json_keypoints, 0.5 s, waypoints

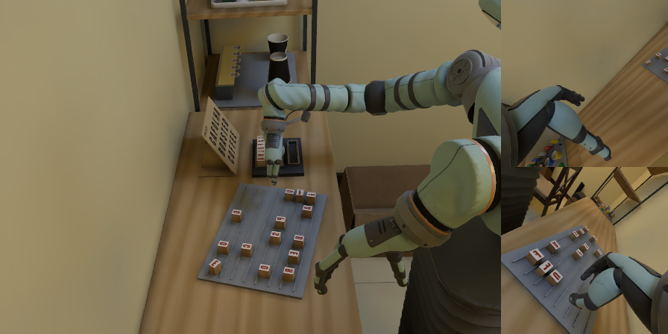R 500 -268 78, 0 0 -100, 18 98 0, 18, tips 13 18 104, 13 60 105, 6 37 62. L 391 324 391, 0 0 -100, -100 0 0, 81, tips 13 10 103, 18 -89 104, 3 -89 105. Base. Camera 491 738 903, 6 -78 -62, -100 -3 -6
{"right": {"points": [499.4, -268.2, 197.8, 496.3, -287.0, 77.8, 503.2, -249.5, 77.8], "thumb": [12.8, 17.9, 104.0], "index": [12.6, 60.3, 105.3], "middle": [5.7, 36.8, 62.2]}, "left": {"points": [391.6, 324.1, 511.4, 341.2, 324.1, 391.4, 441.8, 324.1, 391.3], "thumb": [12.7, 10.3, 103.3], "index": [17.8, -89.0, 104.3], "middle": [3.4, -89.5, 105.3]}, "base": [0.0, 0.0, 0.000]}

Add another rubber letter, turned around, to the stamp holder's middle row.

{"right": {"points": [502.6, -178.2, 198.1, 513.7, -193.9, 78.1, 490.9, -162.7, 78.1], "thumb": [12.9, 17.7, 104.0], "index": [12.6, 60.4, 105.3], "middle": [5.7, 36.9, 62.4]}, "left": {"points": [391.6, 323.9, 511.7, 341.2, 324.1, 391.7, 441.8, 324.0, 391.6]}, "base": [0.1, 0.5, 0.001]}
